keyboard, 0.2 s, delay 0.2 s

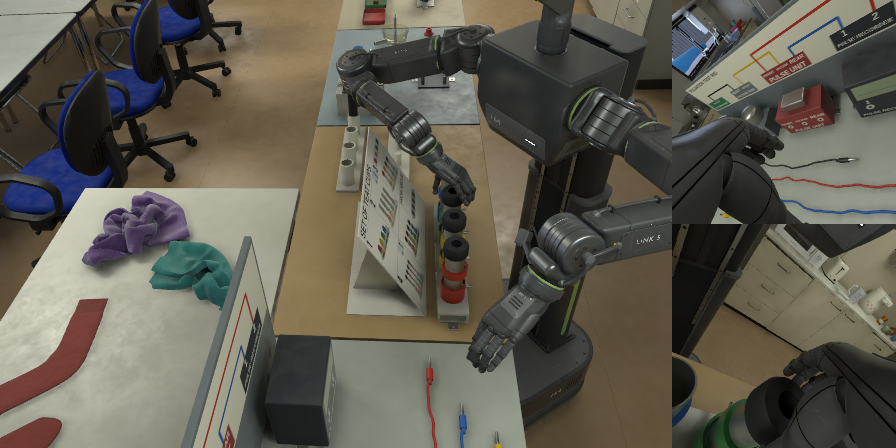R 214 946 1120, 3 100 -3, 90 -4 -43, 75, tips 13 -4 104, 18 86 104, 3 82 105, -11 81 103, -23 82 89. L 196 786 563, 0 100 0, 87 0 50, 81, tips 13 10 103, 18 -89 104, 3 -90 105, -11 -90 102, -24 -88 86. Base. Camera 1140, -5 67 74, 100 8 0

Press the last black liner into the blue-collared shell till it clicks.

R> r37 s1 x1
